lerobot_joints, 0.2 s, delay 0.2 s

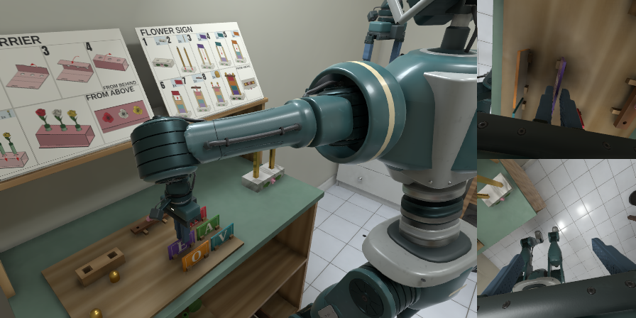R joints 143 51 -112 112 -53 98 -123, 355 -219 465, 0 0 -100, 0 -100 0, 110. L joints 72 88 -108 105 -102 55 -48, 313 468 61, 0 0 -100, 93 36 0, 13. Torso joints 444. Base. Camera -320 621 639, 79 -40 -47, -45 -89 1
{"right_j1.pos": 143.3, "right_j2.pos": 51.2, "right_j3.pos": -112.5, "right_j4.pos": 112.4, "right_j5.pos": -52.9, "right_j6.pos": 97.5, "right_j7.pos": -122.9, "right_grip.pos": 100, "left_j1.pos": 71.7, "left_j2.pos": 87.6, "left_j3.pos": -108.2, "left_j4.pos": 105.0, "left_j5.pos": -101.7, "left_j6.pos": 55.1, "left_j7.pos": -47.6, "left_grip.pos": 11, "t1.pos": 444.0, "forward.pos": 0.0, "left.pos": 0.0, "turn_left.pos": 0.0}

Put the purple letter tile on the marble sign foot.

{"right_j1.pos": 143.3, "right_j2.pos": 51.2, "right_j3.pos": -112.5, "right_j4.pos": 112.4, "right_j5.pos": -52.9, "right_j6.pos": 97.5, "right_j7.pos": -122.9, "right_grip.pos": 100, "left_j1.pos": 71.7, "left_j2.pos": 87.6, "left_j3.pos": -108.2, "left_j4.pos": 105.0, "left_j5.pos": -101.7, "left_j6.pos": 55.1, "left_j7.pos": -47.6, "left_grip.pos": 0, "t1.pos": 444.0, "forward.pos": 0.0, "left.pos": 0.0, "turn_left.pos": 0.0}
